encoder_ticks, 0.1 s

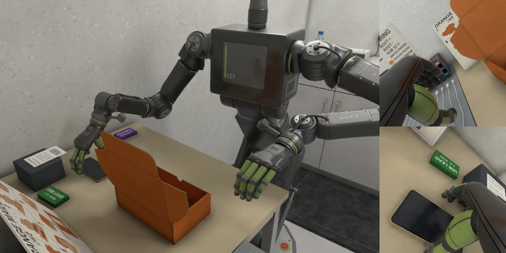R joints 17 29 0 100 27 -78 6, 517 -346 830, 1 1 -100, 100 -3 1, 96, tips 15 -10 124, 24 104 125, 7 104 125, -10 40 66, -21 39 60. L joints 55 75 -82 136 -7 -51 88, 459 224 941, 52 -10 -85, -83 16 -53, 52, tips 15 -14 124, 21 -80 125, 4 -81 125, -12 -81 122, -27 -83 109. Torso joints 415. Base. Camera 985 472 1402, -70 -56 -44, -62 79 -2
2238,2379,2052,3188,2355,1156,2121,96,15,-10,124,24,104,125,7,104,125,-10,40,66,-21,39,60,2675,2898,1113,3593,1963,1467,3046,52,15,-14,124,21,-80,125,4,-81,125,-12,-81,122,-27,-83,109,415,0,0,2048

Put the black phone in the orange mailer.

2223,2373,2049,3171,2349,1187,2115,95,15,-10,124,24,103,125,7,104,125,-10,40,66,-21,39,60,2675,2897,1113,3593,1963,1467,3046,52,15,-14,124,21,-80,125,4,-81,125,-12,-81,122,-27,-83,109,415,0,0,2048
